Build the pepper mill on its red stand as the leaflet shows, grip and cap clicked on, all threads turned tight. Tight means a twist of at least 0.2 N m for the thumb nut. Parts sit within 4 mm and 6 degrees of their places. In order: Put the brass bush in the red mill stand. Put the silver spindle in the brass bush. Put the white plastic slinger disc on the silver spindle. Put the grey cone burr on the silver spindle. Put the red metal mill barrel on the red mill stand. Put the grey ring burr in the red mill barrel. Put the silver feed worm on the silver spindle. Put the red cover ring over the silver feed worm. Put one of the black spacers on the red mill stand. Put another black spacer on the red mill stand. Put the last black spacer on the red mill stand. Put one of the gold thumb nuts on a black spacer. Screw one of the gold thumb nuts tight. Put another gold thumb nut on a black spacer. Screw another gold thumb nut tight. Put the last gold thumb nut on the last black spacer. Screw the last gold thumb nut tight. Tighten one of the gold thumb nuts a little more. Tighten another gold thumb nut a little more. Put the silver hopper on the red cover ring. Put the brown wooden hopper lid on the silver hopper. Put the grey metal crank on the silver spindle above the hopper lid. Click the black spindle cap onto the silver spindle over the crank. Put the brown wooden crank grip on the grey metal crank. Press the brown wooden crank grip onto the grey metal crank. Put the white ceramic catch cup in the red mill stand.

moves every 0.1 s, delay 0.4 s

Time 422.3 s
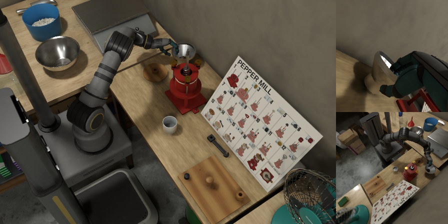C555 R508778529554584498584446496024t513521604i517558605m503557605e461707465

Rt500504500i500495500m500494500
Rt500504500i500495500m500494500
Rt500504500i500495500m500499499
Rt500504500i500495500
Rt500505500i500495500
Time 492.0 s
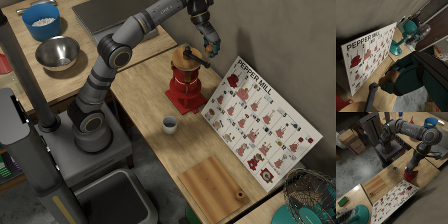C555 R540711463500600500558500418014t512525605i518552606m503551605e462688439

R502506494505500503500
R502508492506500503500
R502509494
R501507497
R500506499
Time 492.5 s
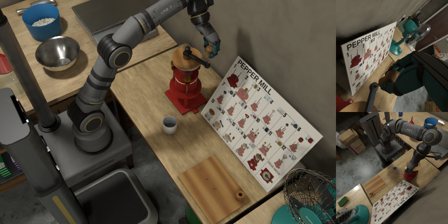C555 R540711463500600500557500418014t513525605i518552606m503551605e462687439

R500505500
R500505500
R500505500
R500505500
R500504500
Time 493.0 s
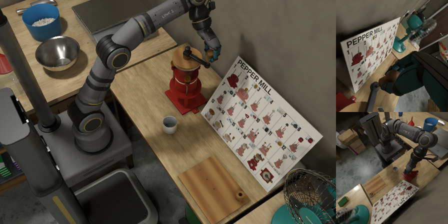C555 R540714461497600506557506418014t513525605i518552606m503551605e461686437

hold
hold
hold
R500502500
R500505500
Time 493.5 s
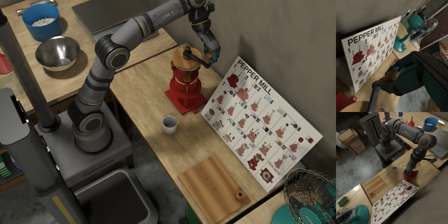C555 R540717461497600506557506418014t513525605i518552606m503551605e460686436

R500506500
R500506499501501500500
R497504496501504500500
R494502492501507500500
R489501488501509500500
R486500486501509499500
